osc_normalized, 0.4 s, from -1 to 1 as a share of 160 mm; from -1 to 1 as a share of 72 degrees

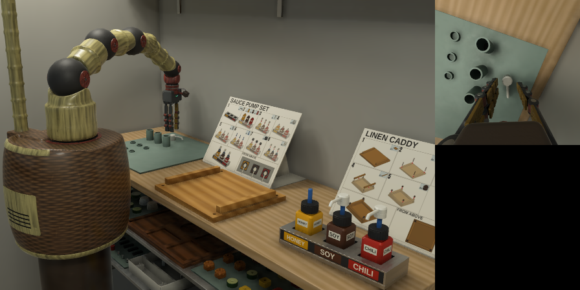R 819 245 78, -1 0 -100, 100 9 -1, 46. Base. Camera -984 -1299 664, 78 56 -28, 58 -82 0

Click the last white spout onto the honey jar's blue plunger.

[-0.020, 0.010, -0.192, -0.001, 0.000, 0.007, 0.30, 0.000, 0.000, 0.000]
